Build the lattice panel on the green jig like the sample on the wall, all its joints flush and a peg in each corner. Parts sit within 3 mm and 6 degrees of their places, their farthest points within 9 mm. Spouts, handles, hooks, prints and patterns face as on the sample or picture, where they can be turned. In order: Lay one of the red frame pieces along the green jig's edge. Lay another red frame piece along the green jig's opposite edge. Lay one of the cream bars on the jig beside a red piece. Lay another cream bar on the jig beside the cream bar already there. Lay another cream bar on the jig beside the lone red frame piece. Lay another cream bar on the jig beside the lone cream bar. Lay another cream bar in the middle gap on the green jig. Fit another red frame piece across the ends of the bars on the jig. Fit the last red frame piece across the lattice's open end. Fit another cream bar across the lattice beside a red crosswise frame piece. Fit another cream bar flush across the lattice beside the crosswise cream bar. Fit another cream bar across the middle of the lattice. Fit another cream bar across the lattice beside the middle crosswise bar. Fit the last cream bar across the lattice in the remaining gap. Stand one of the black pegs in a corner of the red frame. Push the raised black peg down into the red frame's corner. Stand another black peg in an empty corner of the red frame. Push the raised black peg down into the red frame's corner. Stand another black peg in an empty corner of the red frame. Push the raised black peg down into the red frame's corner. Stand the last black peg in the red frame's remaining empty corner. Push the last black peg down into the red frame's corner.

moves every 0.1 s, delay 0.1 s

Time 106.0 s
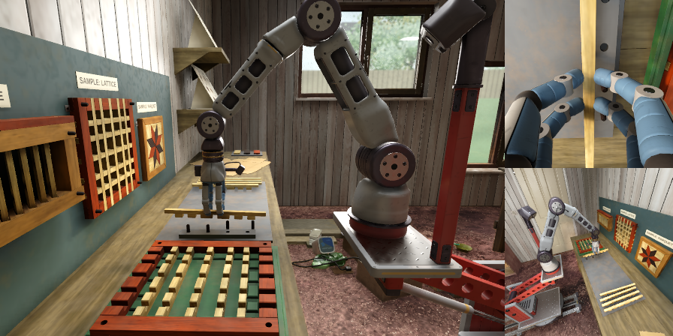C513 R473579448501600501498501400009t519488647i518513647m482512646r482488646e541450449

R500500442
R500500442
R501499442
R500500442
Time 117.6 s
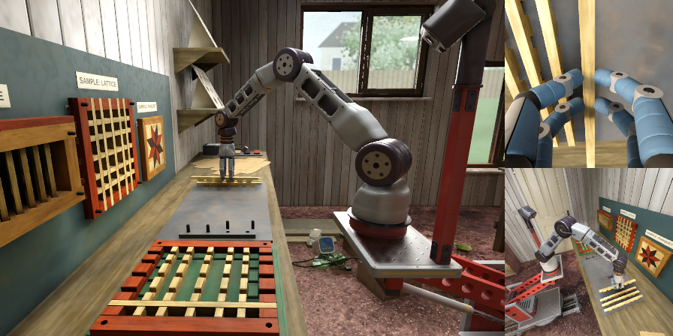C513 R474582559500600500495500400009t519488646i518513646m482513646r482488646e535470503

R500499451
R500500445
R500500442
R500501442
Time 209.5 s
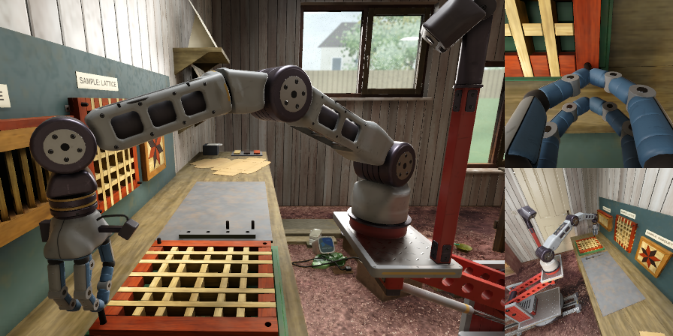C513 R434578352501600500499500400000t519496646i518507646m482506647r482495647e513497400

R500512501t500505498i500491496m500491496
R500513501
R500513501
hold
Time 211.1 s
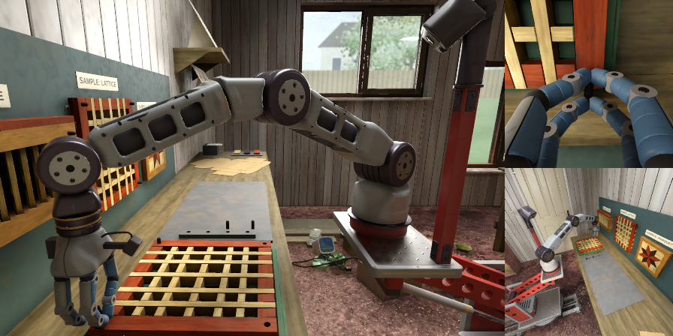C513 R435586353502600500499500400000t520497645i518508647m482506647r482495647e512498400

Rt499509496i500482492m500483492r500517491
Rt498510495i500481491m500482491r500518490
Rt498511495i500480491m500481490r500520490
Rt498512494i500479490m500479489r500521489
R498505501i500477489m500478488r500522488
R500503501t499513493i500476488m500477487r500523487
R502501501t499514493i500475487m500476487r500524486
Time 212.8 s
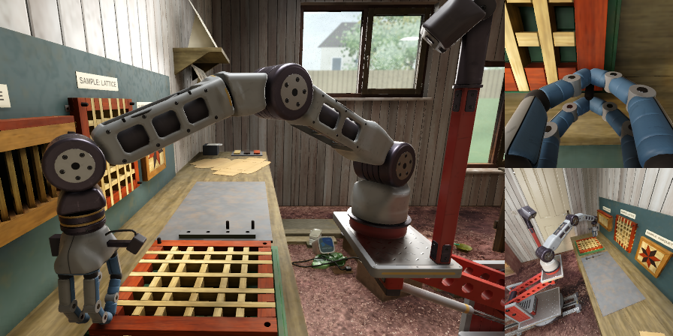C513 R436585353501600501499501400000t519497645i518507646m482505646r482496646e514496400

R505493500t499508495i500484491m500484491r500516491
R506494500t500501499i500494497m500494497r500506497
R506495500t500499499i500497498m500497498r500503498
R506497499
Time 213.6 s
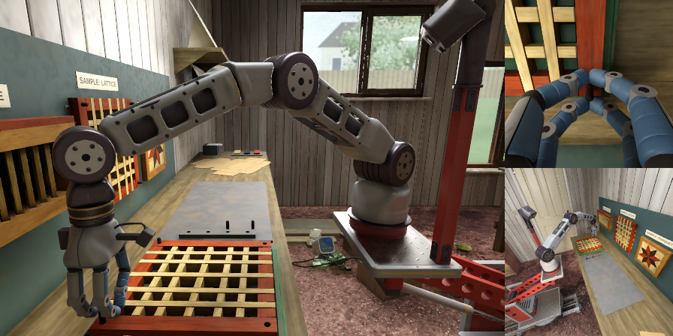C513 R440582353501600501499501400000t519494645i518507646m482506646r482495646e517491400

R499500500m500498499r500502499
R496500500m500499499r500501499
R496499500
R498499500
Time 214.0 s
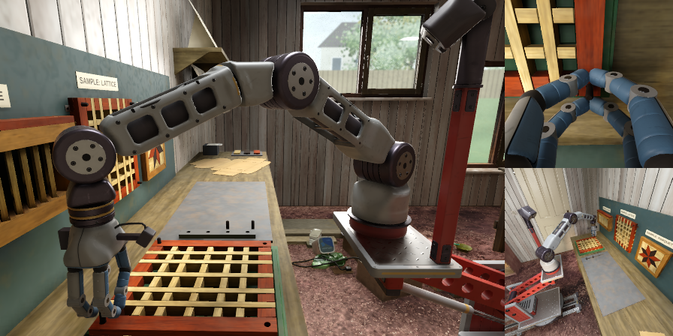C513 R440582352501600501499501400000t519494645i518507646m482507645r482494646e516491400

hold
hold
R499496500
R498492500t500496501i500502501m500506501r500495501
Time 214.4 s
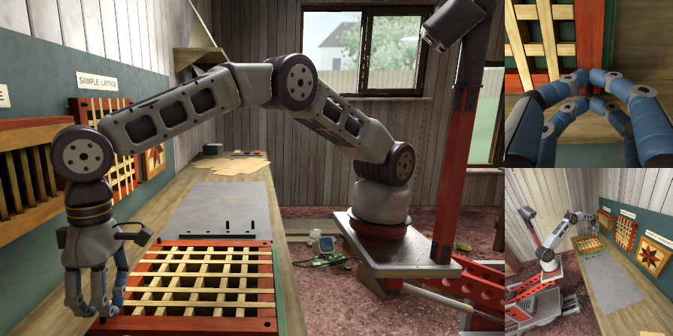C513 R440582352501600501499501400000t519494645i518507646m482507645r482494646e516492400

R497489500t500499501i500499501m500503501r500497501
R495491500m500501501r500499501
R492494500i500498500m500500501
R491498500t500502500m500498500r500503500
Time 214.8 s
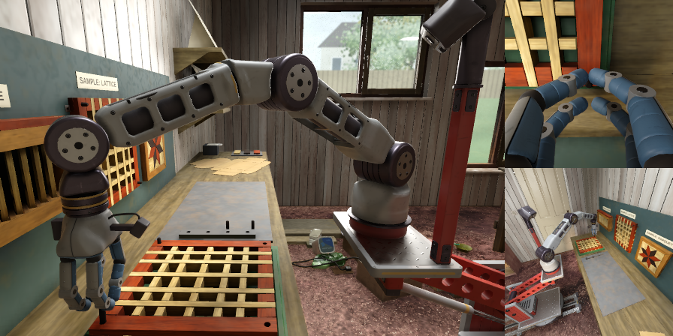C513 R438578352501600501499501400000t519493646i518507647m482510646r482491647e516492401

R491500500i500498499m500497500
R493502500t500502500
R496503499499500500500t500502500m500497500r500502500
R499504499t500510495i500483492m500486493r500515492
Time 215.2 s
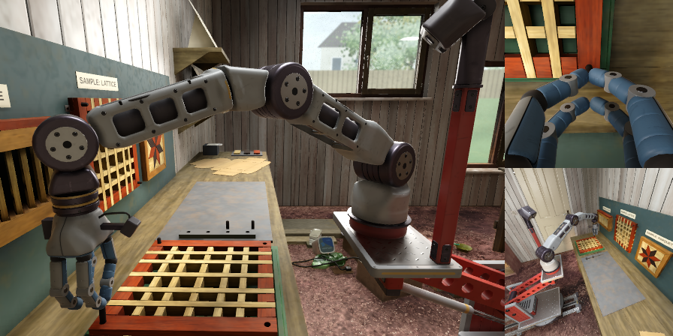C513 R435578352501600500499500400000t519493647i518507647m482508647r482493647e514495400

R500504500t500505497i500490496m500493496r500508496
R499505500t500502499i500494498m500497498r500504498
R499505501t500502499
R499505501t500505498i500491496m500493497r500507497
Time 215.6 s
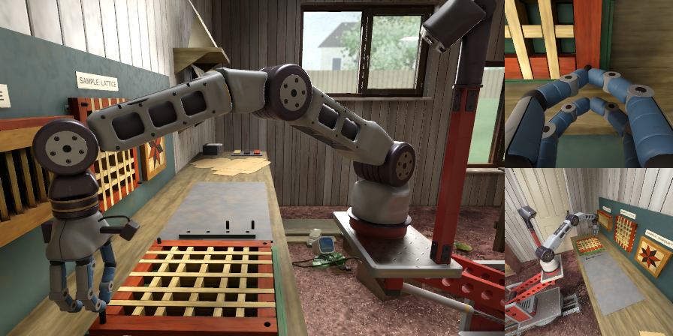C513 R435579352501600500499500400000t519494646i518506647m482507646r482495646e513496400

R499506501
R499508500
R499509500r500508497
R499509500t500505498i500490496m500492497
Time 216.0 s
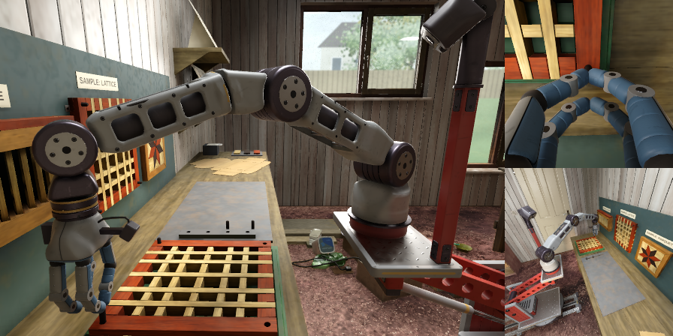C513 R434580352501600499499499400000t519494646i518506647m482507646r482495646e513497400

R499509501
hold
hold
R500509500
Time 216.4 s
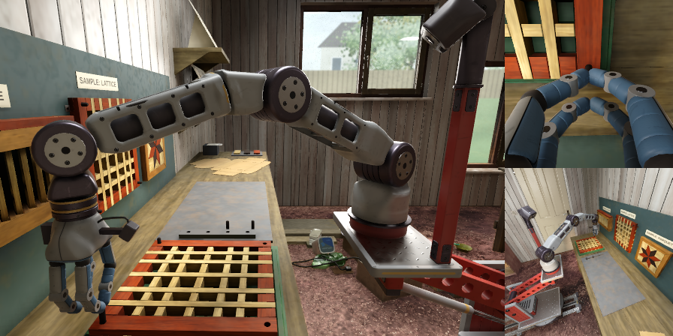C513 R434580352502600499499499400000t519495645i518506646m482507646r482495646e513497400

hold
R499510500
R499511499
R499512499
R500513500
R500514500
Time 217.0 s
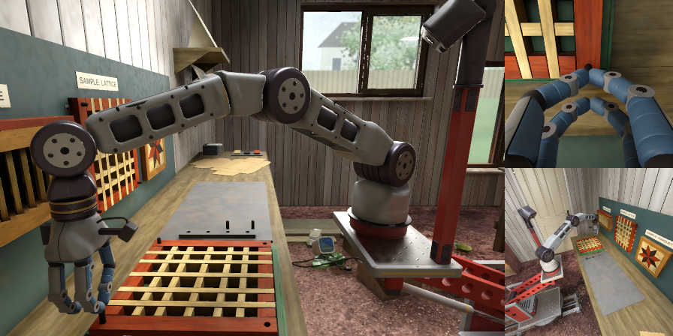C513 R434580352502600499499499400000t519494645i518506646m482507646r482495646e512498400

R500515500
hold
hold
R500515499
R500516499
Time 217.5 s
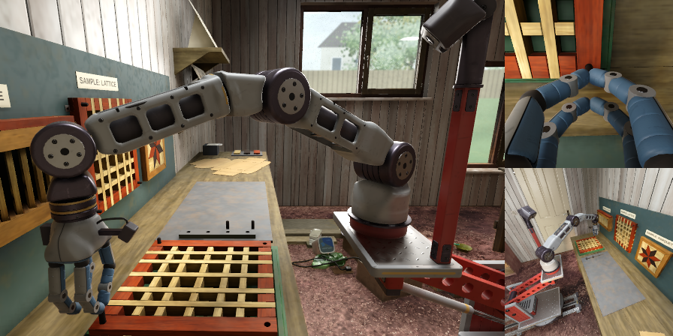C513 R434580353502600499499499400000t519495645i518507646m482507646r482495646e512498400

R500517499
R501517500
R501517500
hold
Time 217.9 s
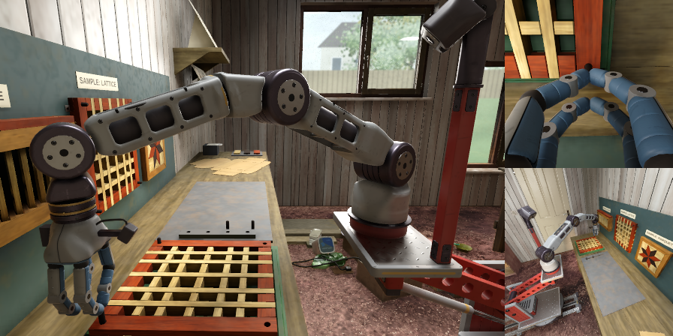C513 R434581352502600499499499400000t519495645i518507647m482507646r482495646e512498400

hold
R501517499
hold
R501519499
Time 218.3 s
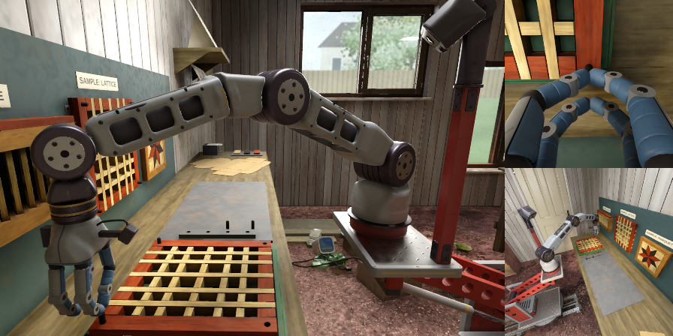C513 R434581352502600499499499400000t519495645i518507647m482507646r482495646e512498400

R501519500
R501521500
R501521499
R501522499
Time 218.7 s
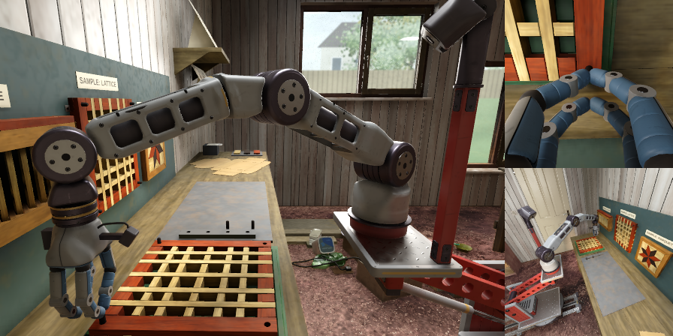C513 R434582353502600499499499400000t519495644i518507647m482507646r482495646e512498400

R501520499
hold
R500517500
hold
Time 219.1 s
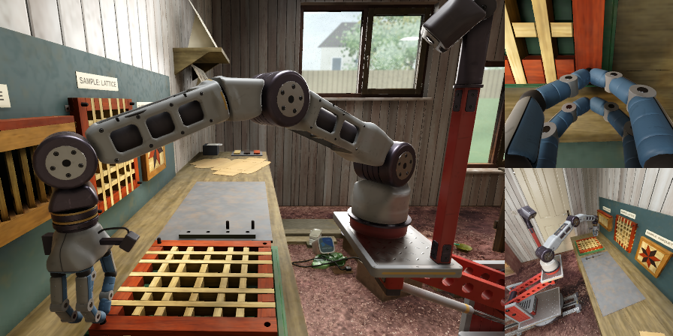C513 R434584352502600499499499400000t519495644i518507647m482507646r482495646e512499400

hold
R500517500
R500518500
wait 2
R501508500t499503500i500490496m500494497r500506497
R501498500t499497502i500498499m500500499r500499499
R500489500t500491502i500506500m500507500r500491500
R500482501t500489501i500509500m500509501r500489501
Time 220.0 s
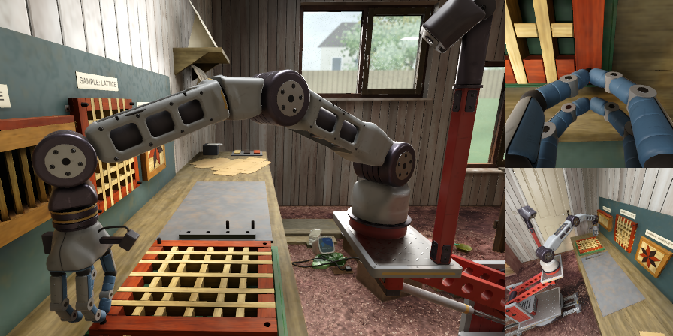C513 R434583352502600500499500400000t518493646i518507646m482508646r482494646e512499400

R502484505r500491501
R505493512
R510499524
R515500535
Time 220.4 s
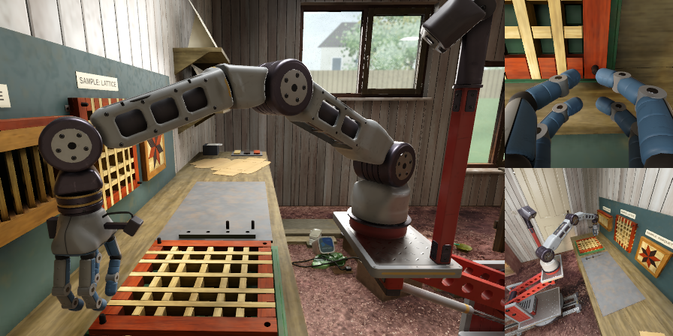C513 R435579356501600500499500400016t519484646i518516647m482516647r482484647e514494402

R519499546
R522501552
R523500555
R523500555
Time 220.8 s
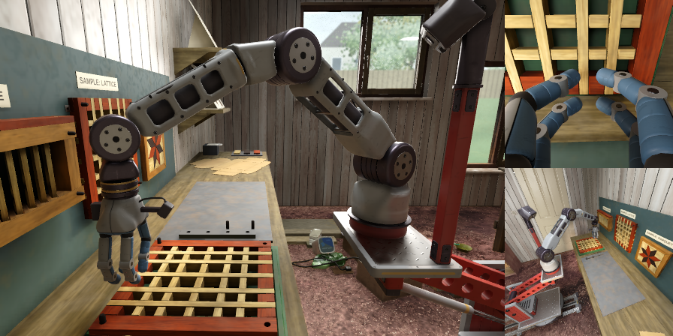C513 R444578374501600499499499400017t518484646i518516647m482516647r482484647e520478412

R523500556
R523500555
R523501555
R523501555
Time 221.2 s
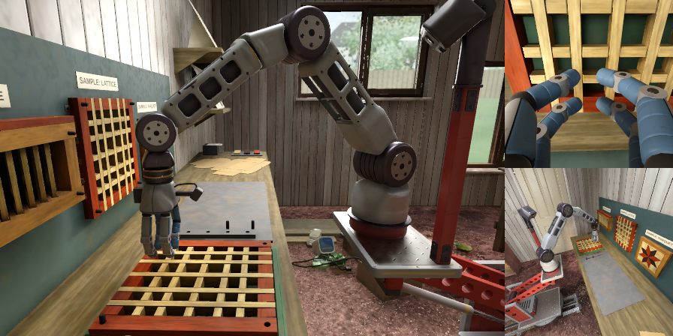C513 R453578397501600499499499400017t519484646i518516647m482516647r482484647e527465424

R523500555
R523500555
R523500555
R523500555
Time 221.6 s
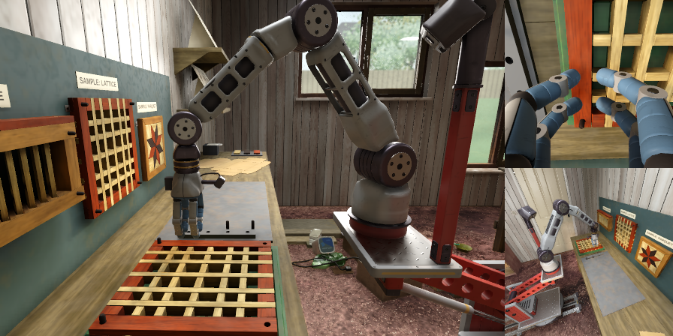C513 R463578419501600499499499400017t519484646i518516647m482516647r482484647e534457435

R523500555
R522501554
R521501549
R518500542
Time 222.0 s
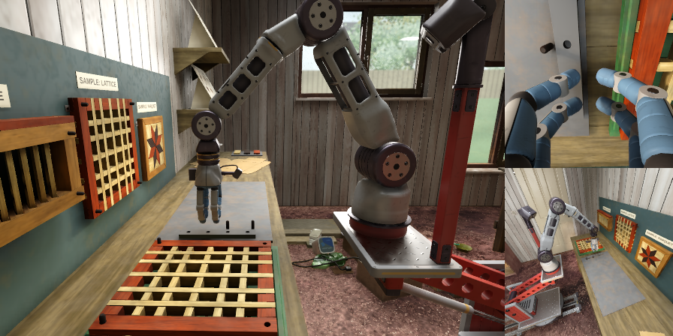C513 R473579441501600499499499400017t519484646i518516647m482516647r482484647e540451445

R513499531
R507501520
R503510509
R501518503
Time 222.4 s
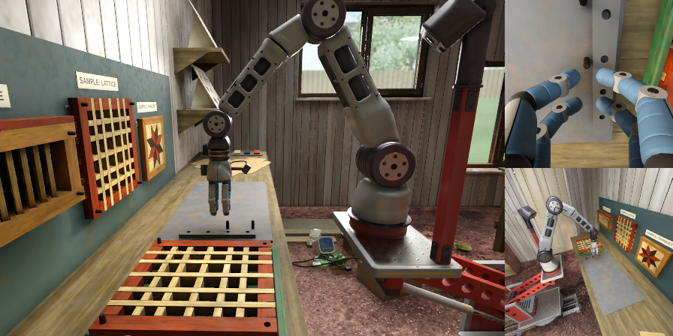C513 R478579452501600499499499400017t518484646i518516647m482516647r482484647e544449451

R500515499
hold
hold
hold
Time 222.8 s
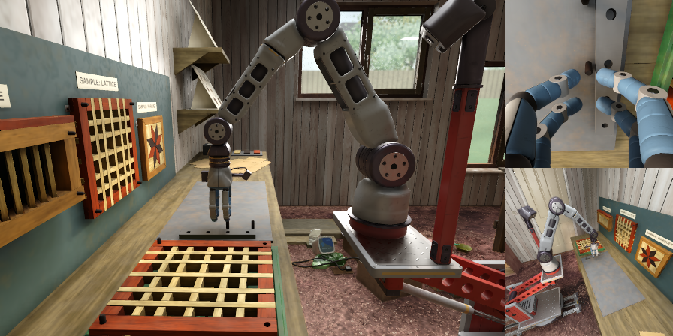C513 R478583452501600499499499400017t519484646i518516647m482516647r482484647e541450452

R500505500501500500500
R500510500
R500514499
R500513500
R500509500
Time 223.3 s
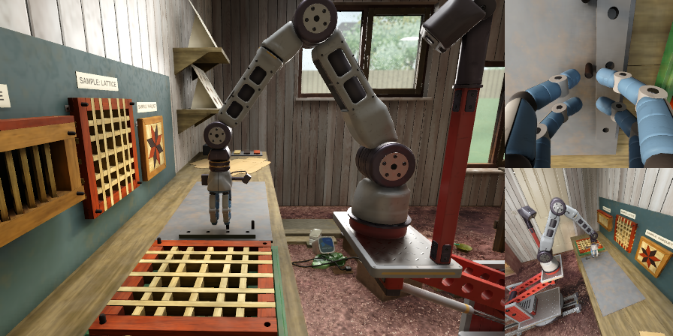C513 R478587452501600500499500400017t518484646i518516647m482516647r482484647e539452451

hold
hold
Rt500501500i500498500m500498500r500502500
Rt500504500i500495500m500495500r500505500
Rm500495500r500505500
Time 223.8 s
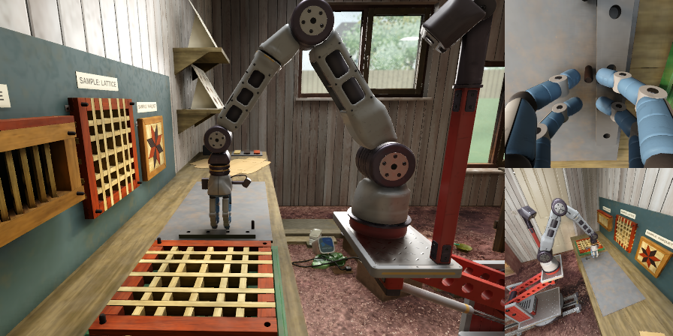C513 R478589452501600500499500400015t519484646i518515647m482515647r482485647e537453451

Rt500504500i500495500m500494500r500506500
Rt500504500i500495500m500494500r500506500
Rt500504500i500495500m500494500r500506500
Rt500501500i500498499m500498499r500502499
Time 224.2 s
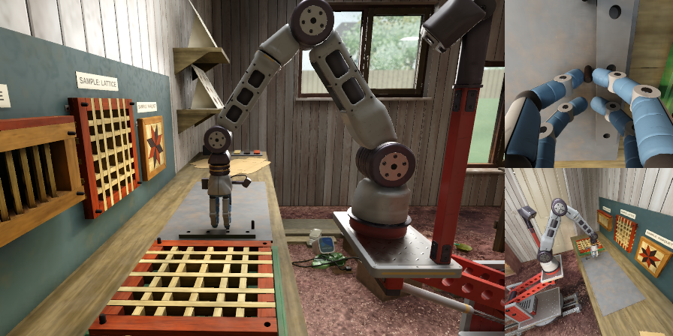C513 R478589452501600500499500400007t519488647i518511647m482508647r482491647e537453451

Rt500504498i500493496m500495497r500505497
Rt500507496i500488494m500491495r500510495
Rt500509495i500486493m500488494r500512494
Rt500509496i500487495
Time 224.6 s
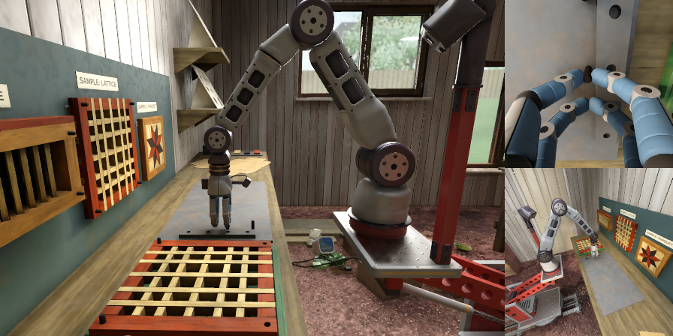C513 R478589452501600500499500400005t519489646i518510646m482506646r482494646e537453451

hold
Ri500487495
R500499500
R500498500
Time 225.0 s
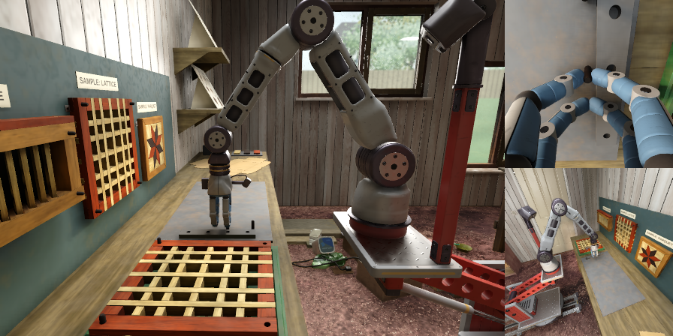C513 R478589452501600500499500400005t519489646i518510646m482506645r482495645e537453451

R500495500
R501491499
R503484496
R507477490
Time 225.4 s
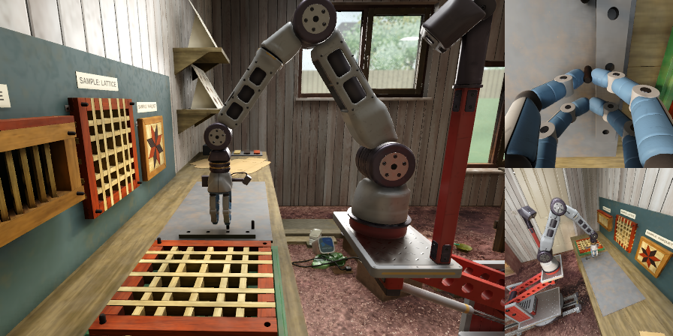C513 R478586452501600500499500400005t519489646i518510646m482506645r482495645e539452451

R515473481
R522474472
R527480465
R530488460
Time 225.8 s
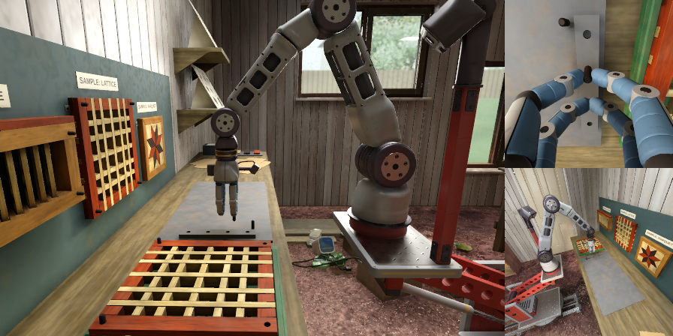C513 R485576443501600500499500400005t519489646i518510646m482506645r482495645e549446448

R532494458
R532498458
R529500462
R525502467
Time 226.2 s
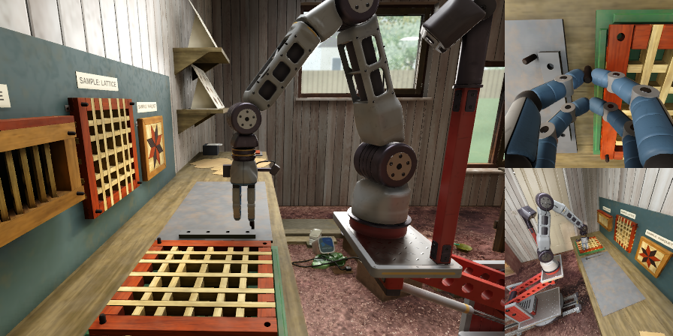C513 R497573427501600501499501400005t519489646i518510646m482506645r482495645e559442443

R519506477
R512511485
R505514494
R501514498499500500500
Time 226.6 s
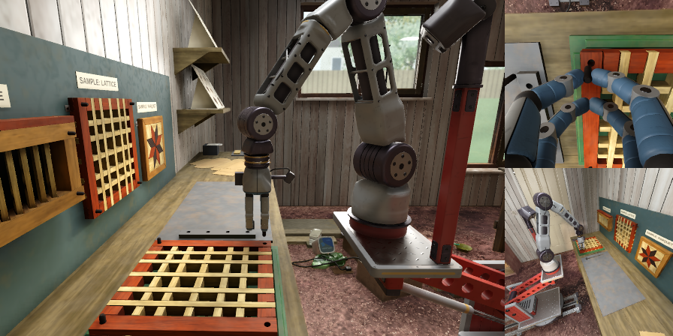C513 R504576418501600501499501400005t519489646i518510646m482506645r482495645e562442439

R500509500
hold
R500500500
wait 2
R500500499
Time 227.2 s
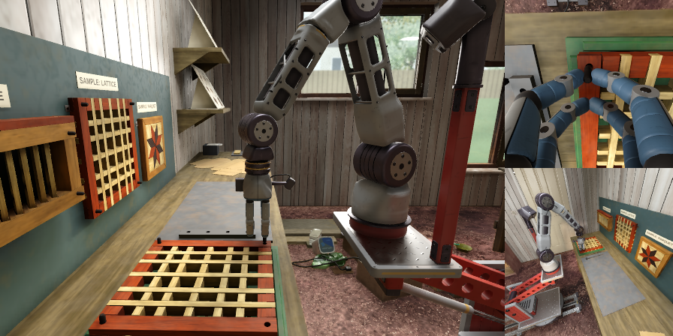C513 R504579418501600500499500400005t519489646i518510646m482506645r482495645e560443438

R500501498
R500503499
R500504500
R500504500
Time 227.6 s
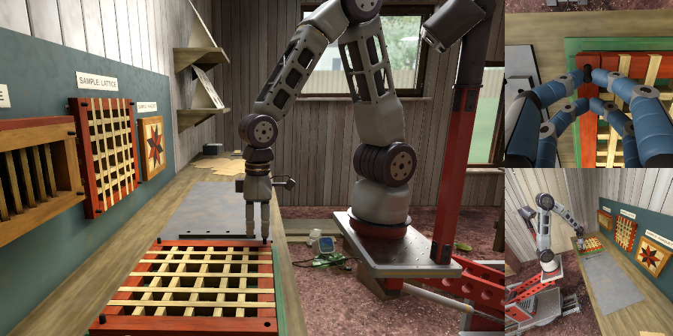C513 R504580417501600500499500400005t519489646i518510646m482506645r482495645e559443438

R500504500
hold
R500502500
hold
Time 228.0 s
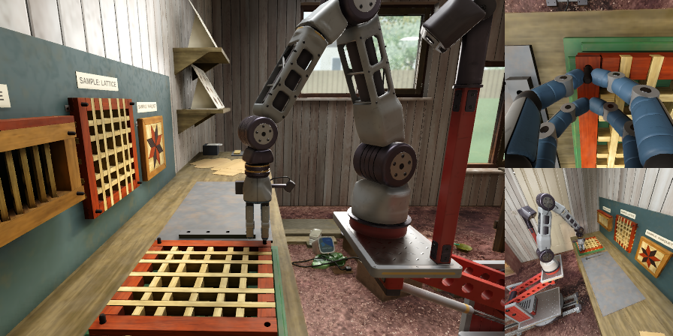C513 R504581417501600500499500400004t519489646i518509646m482506645r482495645e558443437

hold
Rt500504499i500493498m500494498r500505498
Rt500499500i500499500m500499500r500501500
R500501500i500501500m500501500r500499500
hold
Rt500500499i500501499m500501499r500499499
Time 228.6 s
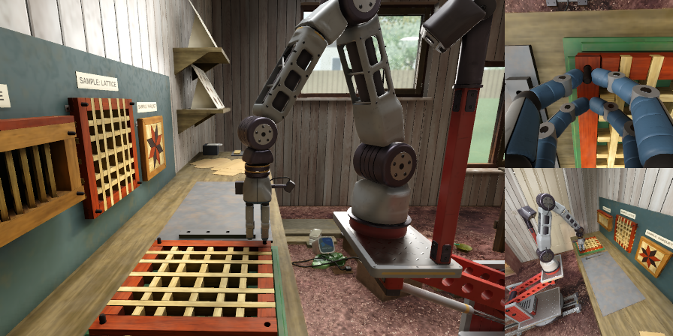C513 R504581417501600500499500400008t519487646i518511647m482507646r482493646e558443437

Rt500499500i500501500
Rt500496500i500504500m500504500r500497500
Rm500503500r500497500
Rm500505501r500495501
Rt500500501i500502500m500505501r500494501
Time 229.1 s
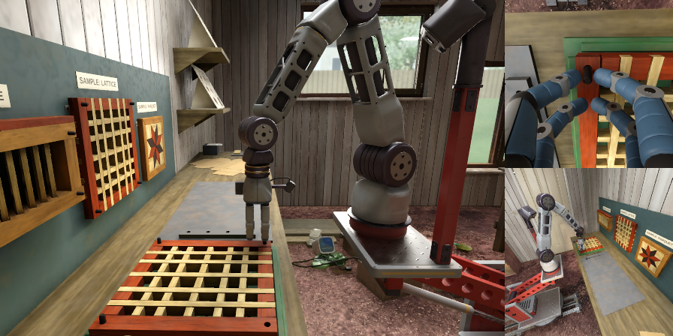C513 R504581417501600500499500400014t519484646i518514646m482510645r482491645e558443437

Rt500501500
Rt500501500
Rm500502500r500498500
R500499500
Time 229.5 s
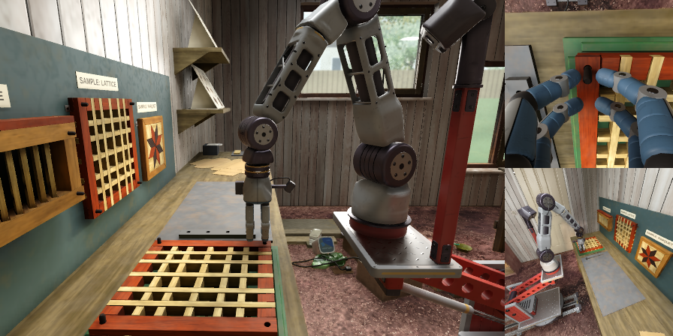C513 R504581417501600500499500400015t519484646i518516647m482515646r482485646e558443437

R500498500
R500496500
R500493500
R500488500
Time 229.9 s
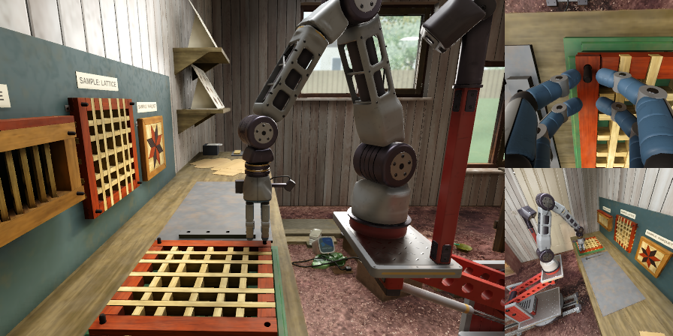C513 R504580417501600500499500400016t519484646i518516647m482516646r482484646e559443438

R500488500
R500491500
hold
hold
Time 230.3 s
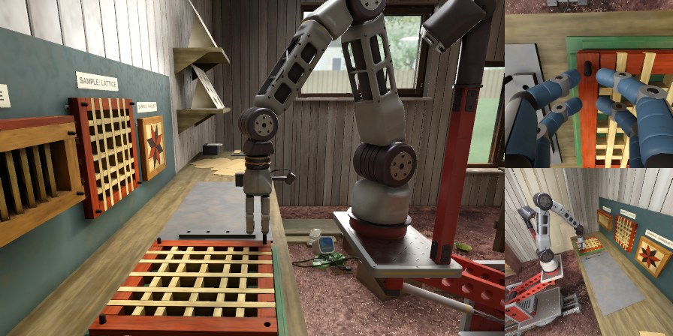C513 R504576417501600500499500400016t519484646i518516647m482516646r482484646e562442439

R500500500
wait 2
R500499500t500503500i500497500m500497500r500503500
Rt500505500i500495500m500496500r500504500
Rm500496500r500504500
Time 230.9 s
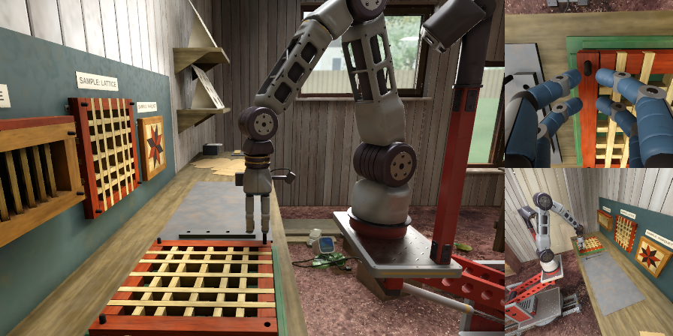C513 R504576417501600500499500400013t519486646i518515647m482515646r482485646e562442439

R501501500t500504500i500495500m500496500r500504500
R501502500t500504500i500495500m500496500r500504500
R500503500t500504500i500495500m500496500r500504500
R500503500t500504500i500495500m500496500r500505500
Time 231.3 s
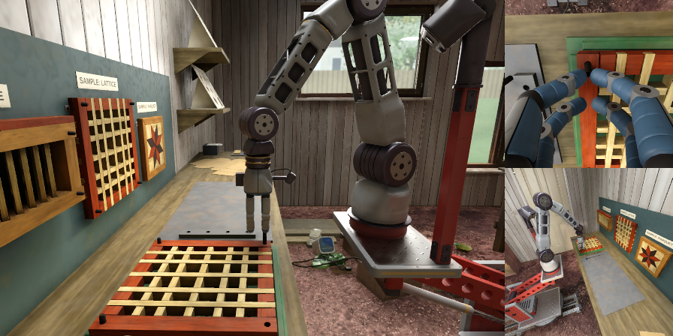C513 R504576417501600500499500400001t519491646i518509647m482510646r482490646e562442439

R500504500t500504500i500496500m500496500r500505500
R500505500t500501500i500498499m500499500r500501500
R500507501t500506497i500490495m500491496r500508496
R500508501
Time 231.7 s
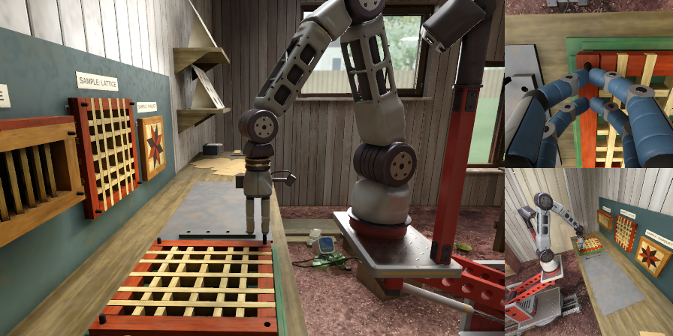C513 R504577417501600500499500400000t519494646i518507647m482507647r482493647e561442439

R500510501t500506498i500490496
R500510500
R500511500500500500500
R501510500
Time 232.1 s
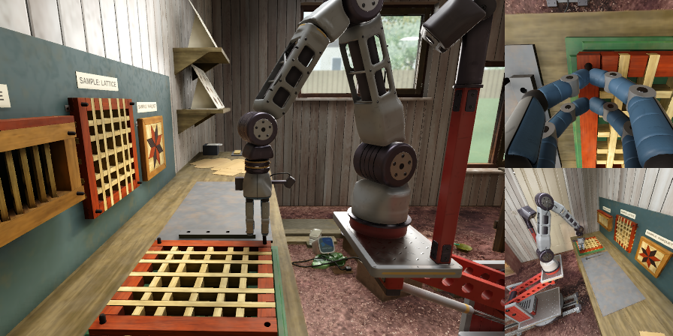C513 R504579417501600500499500400000t519495645i518507646m482506646r482494646e560443438

hold
hold
R501510501
R501511502
R501513502
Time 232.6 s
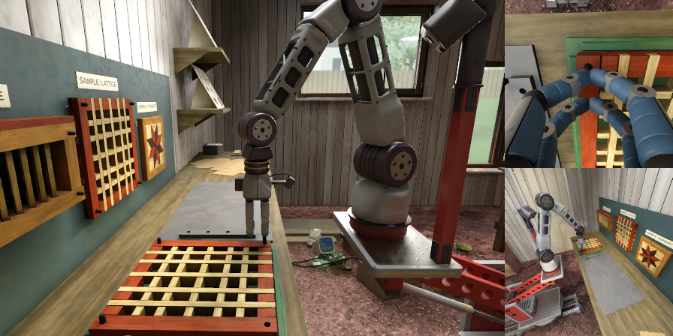C513 R504579417502600500499500400000t519496645i518507646m482506646r482494646e559443438

R502515501
R501516501
R501515501
hold
